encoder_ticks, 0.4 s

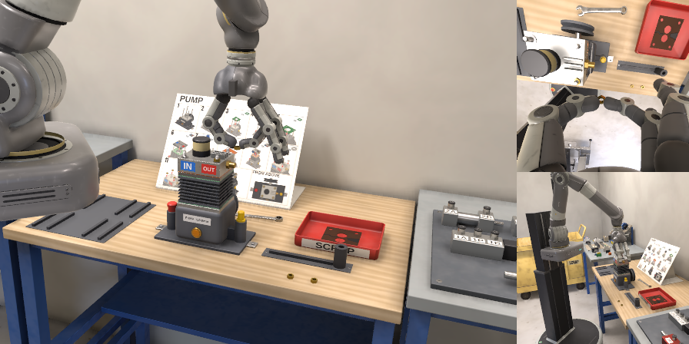R joints 27 22 48 121 -37 54 60, 486 113 1036, 0 0 -100, 78 -63 0, 5, tips 0 -18 158, 30 94 176, 0 11 160, -30 95 176. Torso joints 821. Base. Camera 46 -879 1354, 42 85 -33, 90 -43 4
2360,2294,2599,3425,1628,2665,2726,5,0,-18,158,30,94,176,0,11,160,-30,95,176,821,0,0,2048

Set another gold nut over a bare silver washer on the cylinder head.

2279,2306,2671,3393,1594,2727,2622,0,0,-12,155,30,94,176,0,3,156,-30,95,177,821,0,0,2048
